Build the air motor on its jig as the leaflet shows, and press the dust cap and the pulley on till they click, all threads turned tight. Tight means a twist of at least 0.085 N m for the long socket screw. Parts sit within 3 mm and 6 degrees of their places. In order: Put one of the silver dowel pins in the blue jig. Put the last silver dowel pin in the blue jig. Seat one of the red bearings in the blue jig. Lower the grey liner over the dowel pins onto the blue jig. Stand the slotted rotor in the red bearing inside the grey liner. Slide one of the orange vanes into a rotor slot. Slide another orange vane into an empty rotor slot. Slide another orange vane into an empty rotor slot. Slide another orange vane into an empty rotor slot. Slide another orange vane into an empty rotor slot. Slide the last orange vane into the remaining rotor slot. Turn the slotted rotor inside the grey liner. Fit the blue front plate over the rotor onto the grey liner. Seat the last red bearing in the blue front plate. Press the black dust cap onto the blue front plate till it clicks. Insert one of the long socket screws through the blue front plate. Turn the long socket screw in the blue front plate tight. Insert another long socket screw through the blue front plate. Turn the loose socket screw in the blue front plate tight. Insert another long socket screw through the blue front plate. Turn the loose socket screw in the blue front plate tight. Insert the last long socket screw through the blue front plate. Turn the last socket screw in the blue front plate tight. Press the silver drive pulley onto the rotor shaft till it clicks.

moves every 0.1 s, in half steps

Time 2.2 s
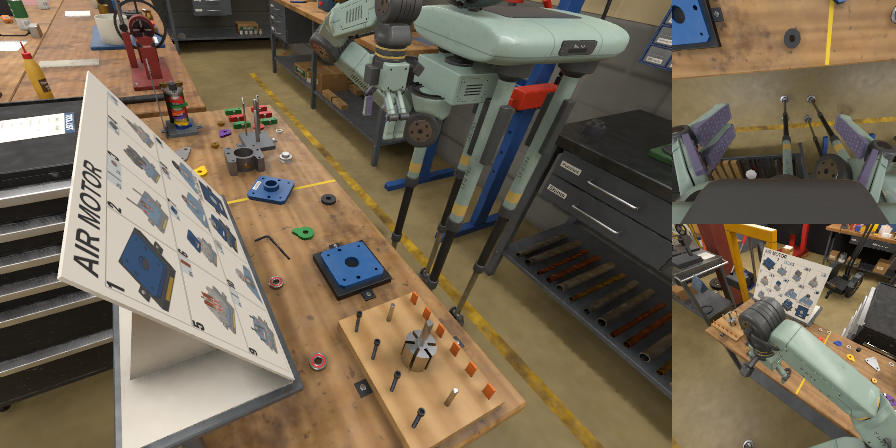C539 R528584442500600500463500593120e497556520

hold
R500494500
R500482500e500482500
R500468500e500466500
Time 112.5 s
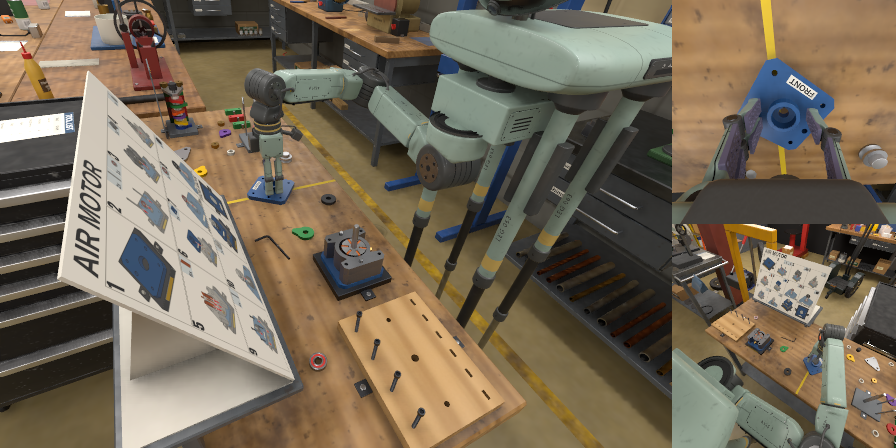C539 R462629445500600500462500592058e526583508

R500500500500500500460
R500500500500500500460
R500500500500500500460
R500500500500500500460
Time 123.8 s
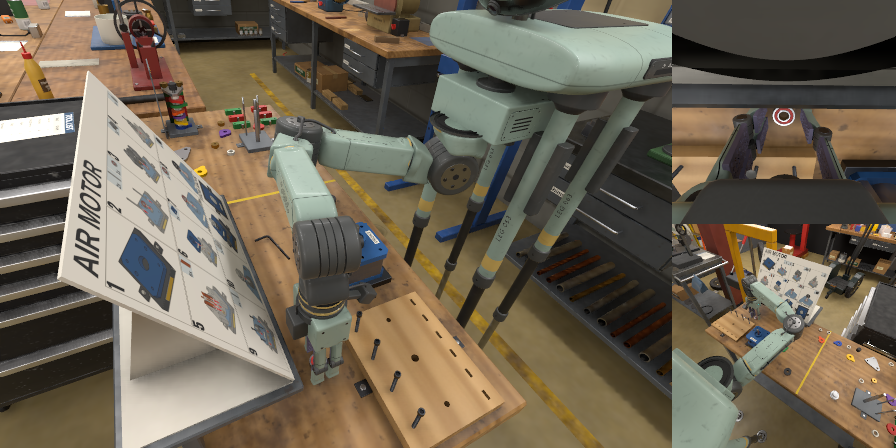C539 R500631324500600500455500589040e483583412

R500500500500500500460
R500500500500500500463
hold
hold
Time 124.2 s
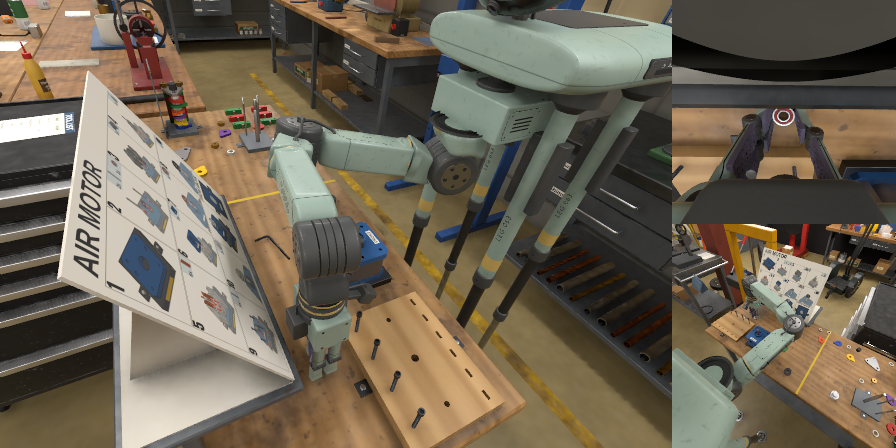C539 R500631323500600500455500589028e483583412

hold
hold
R500492500
R500478500
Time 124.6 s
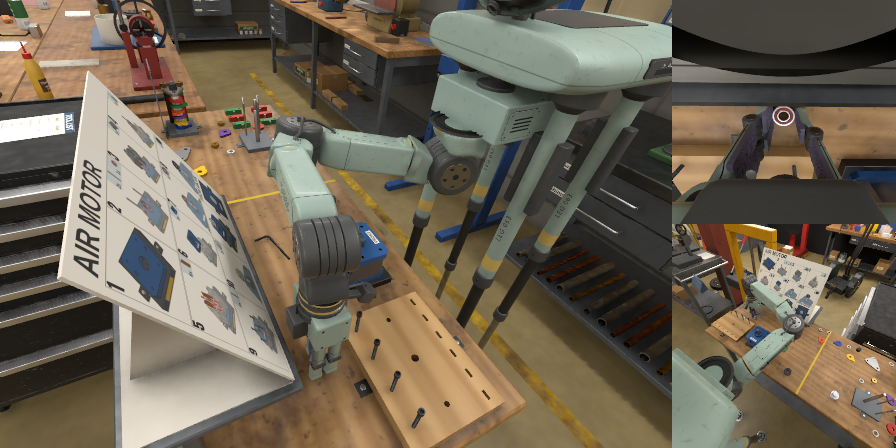C539 R500630324500600500455500589028e483583412

R501462503
R502446505
R506436523
R515434553
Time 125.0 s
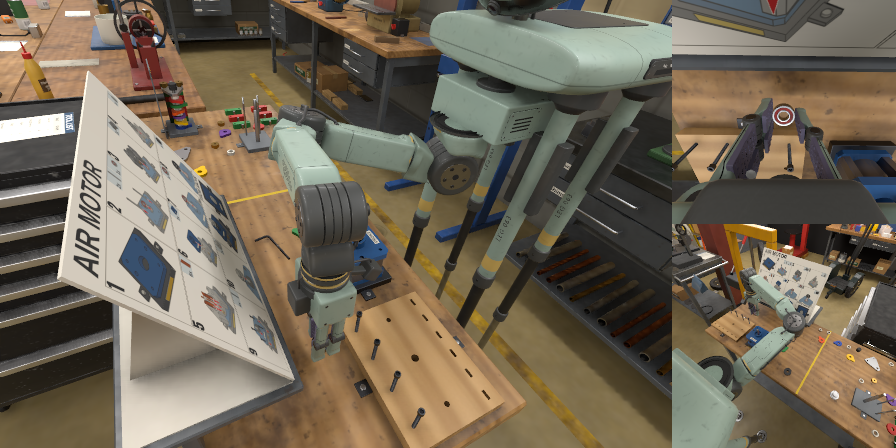C539 R501619327500600500455500589028e484577413

R524436580
R526442593
R528446598
R527448600e516452590
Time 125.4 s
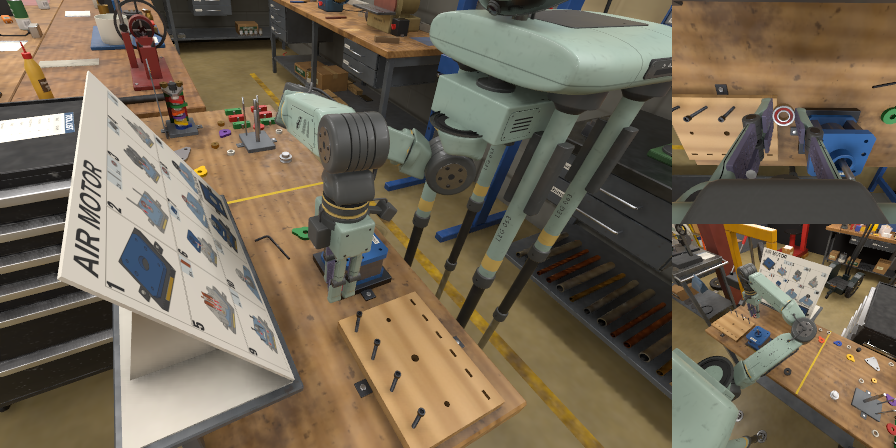C539 R506607346499600499454501589028e484572428

R528448598e523448593
R530446602
R529448596
R526452593
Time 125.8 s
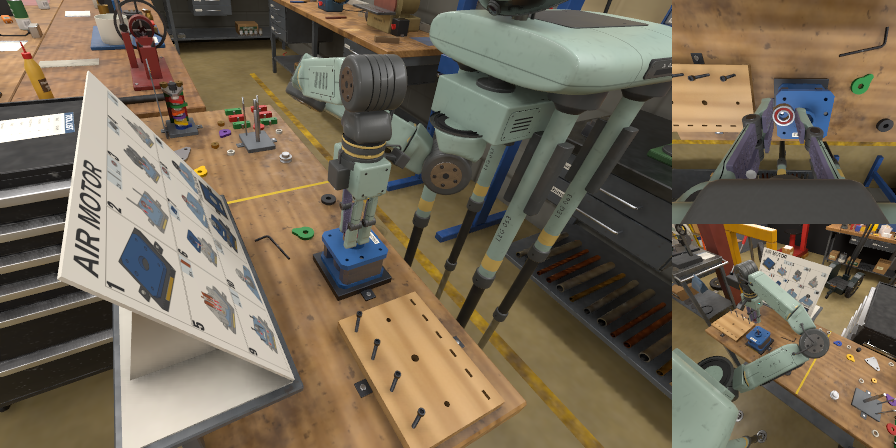C539 R512596366499600499454501589028e488564447

R524470580
R516504556
R508528529
R503530511
